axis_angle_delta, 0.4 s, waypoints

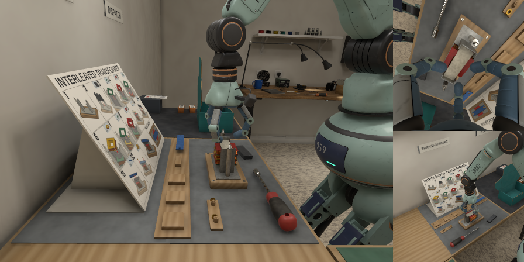R 419 76 97, -6 0 -100, 99 -9 -6, 48, tips 0 -32 132, 27 16 132, -27 16 132. Base. Camera 575 658 311, -13 -94 -31, -99 13 3

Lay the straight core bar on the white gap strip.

position: -4.6 -5.7 1.7; rotation: 0.06 -0.34 0.94 3.4; gripper: 4.8; thumb: 0.0 0.0 0.0; index: 0.0 0.0 0.0; middle: 0.0 0.0 0.0
base: 0.0 0.0 0.0
